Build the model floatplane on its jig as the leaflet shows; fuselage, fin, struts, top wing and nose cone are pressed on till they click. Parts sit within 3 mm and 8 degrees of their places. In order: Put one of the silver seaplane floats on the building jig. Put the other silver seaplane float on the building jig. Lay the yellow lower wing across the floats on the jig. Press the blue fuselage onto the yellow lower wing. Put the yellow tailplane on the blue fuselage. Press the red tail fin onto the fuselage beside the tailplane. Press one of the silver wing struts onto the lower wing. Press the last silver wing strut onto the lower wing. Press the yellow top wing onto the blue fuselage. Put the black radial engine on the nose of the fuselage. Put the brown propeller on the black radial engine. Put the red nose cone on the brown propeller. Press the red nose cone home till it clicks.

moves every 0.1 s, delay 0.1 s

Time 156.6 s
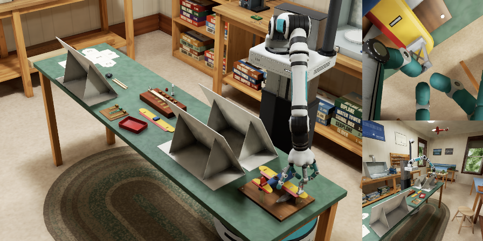C532 R624812645515598487560481423019t500484632i600468639m510513633r489515633l397466638e616685727

R496482504501502500500i510497492m500501500l493498494
R493482512501504500500i508498494r501499499l492497493
R489480521501507499500l494498494
R484477530502510499500i502499498l497499497
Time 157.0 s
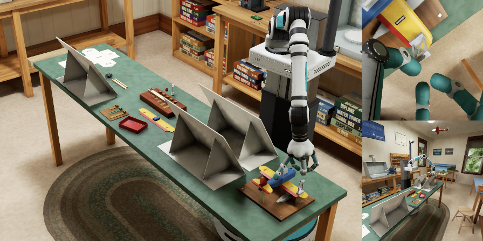C532 R622804649514598487557482420019t500483633i611464630m510514633r490514633l389464631e615677731

R481475537503513499500l498499498
R479474541504514499500l498499498
R478475542504514499500l497499497
R475477543503514499500l499500499
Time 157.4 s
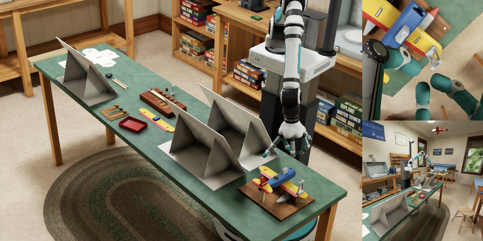C532 R614792666513598488540484410018t500483633i612464629m510514633r490514632l388463630e612662741

R474480544503514500500l498500498
R474482545504513500500
R473484545504513499500
R472486545503513499500
